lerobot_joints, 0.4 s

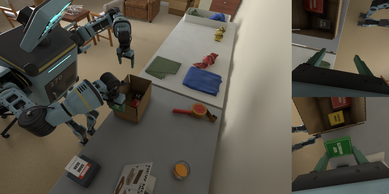R joints 118 19 -87 83 95 -95 -26, 534 -63 235, 1 1 -100, 100 1 1, 69. L joints 141 62 -109 120 104 -89 -37, 413 294 247, 0 0 -100, -100 5 0, 89. Torso joints 442. Base. Camera 842 -431 905, -22 59 -78, 92 38 3
{"right_j1.pos": 118.1, "right_j2.pos": 18.7, "right_j3.pos": -86.9, "right_j4.pos": 83.3, "right_j5.pos": 94.6, "right_j6.pos": -94.7, "right_j7.pos": -25.5, "right_grip.pos": 63, "left_j1.pos": 140.6, "left_j2.pos": 62.0, "left_j3.pos": -109.1, "left_j4.pos": 120.5, "left_j5.pos": 103.9, "left_j6.pos": -88.6, "left_j7.pos": -36.6, "left_grip.pos": 81, "t1.pos": 442.4, "forward.pos": 0.0, "left.pos": 0.0, "turn_left.pos": 0.0}

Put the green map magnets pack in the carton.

{"right_j1.pos": 118.0, "right_j2.pos": 18.9, "right_j3.pos": -86.8, "right_j4.pos": 83.4, "right_j5.pos": 94.6, "right_j6.pos": -94.7, "right_j7.pos": -25.6, "right_grip.pos": 54, "left_j1.pos": 140.6, "left_j2.pos": 61.8, "left_j3.pos": -109.1, "left_j4.pos": 120.5, "left_j5.pos": 104.0, "left_j6.pos": -88.6, "left_j7.pos": -36.3, "left_grip.pos": 81, "t1.pos": 442.4, "forward.pos": 3.2, "left.pos": 62.5, "turn_left.pos": 0.7}
